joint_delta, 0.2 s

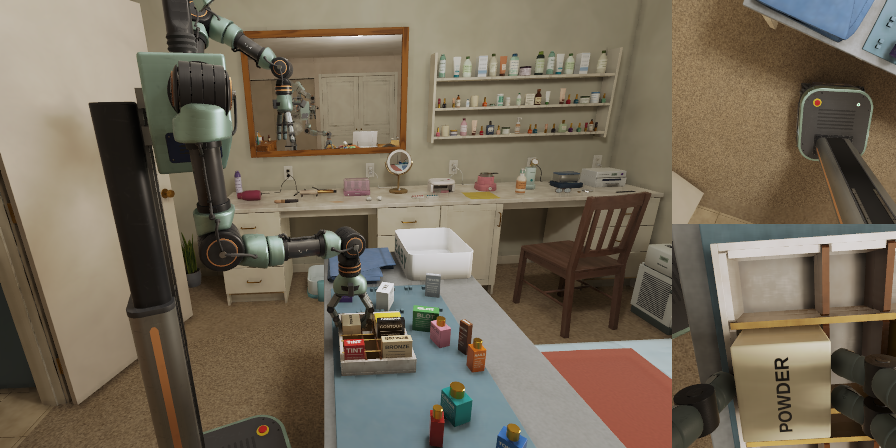R joints -6 -4 93 -4 -87 21, 384 -215 72, 1 -1 -100, 93 -36 1, 53, tips 0 -36 146, 12 34 147, -12 35 147. L joints -4 145 128 -43 56 -65, 374 323 541, 0 0 -100, 0 -100 0, 126, tips 0 75 145, 12 -74 147, -12 -74 147. Torso joints 922. Base. Camera 35 -1016 633, 35 89 -30, 93 -37 -3

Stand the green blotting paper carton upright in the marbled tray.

R496498531498473497505t500497500i500504500m500502500 L500499500499500500500 B500500500
